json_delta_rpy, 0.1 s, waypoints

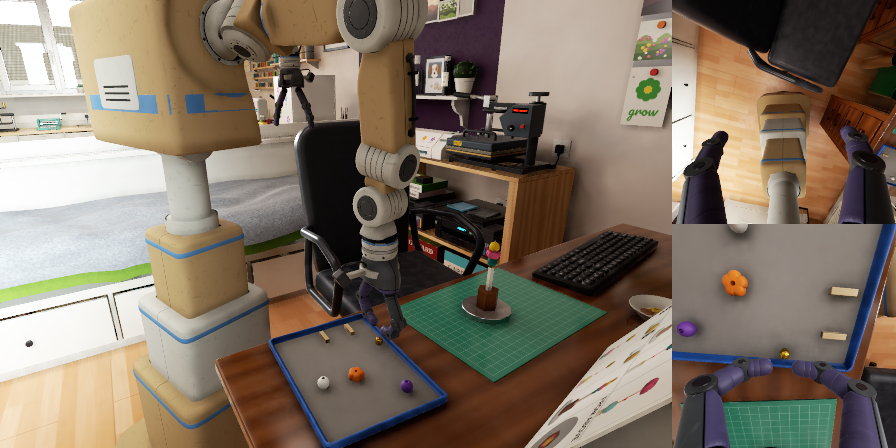R 34 -558 35, 0 0 -100, 34 94 0, 19, tips 0 -20 129, 0 16 129. L 346 -18 349, 0 0 -100, 0 -100 0, 126, tips 0 75 146, 0 -74 147. Base. Camera -470 -917 451, 70 63 -33, 67 -75 -2

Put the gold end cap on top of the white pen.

{"right": {"position": {"x": 0.9, "y": -0.3, "z": 0.1}, "grip": 0.16, "thumb": {"thumb_x": 0.0, "thumb_y": 1.0, "thumb_z": 0.4}, "index": {"index_x": 0.0, "index_y": 2.8, "index_z": 0.9}}, "left": {"position": {"x": 0.0, "y": -0.2, "z": 0.1}, "rotation": {"roll": -0.1, "pitch": -0.1, "yaw": 0.0}}}
